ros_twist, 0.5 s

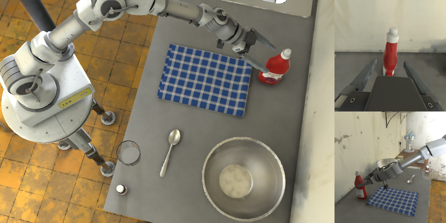R 343 730 143, 68 54 -50, 62 -78 0, 80. Camera 596 167 1174, -25 16 -96, 52 85 0

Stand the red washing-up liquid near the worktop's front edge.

twist: {linear: {x: 0.074, y: 0.059, z: -0.053}, angular: {x: 0.00, y: 0.00, z: 0.00}}
gripper: {position: 0.080}
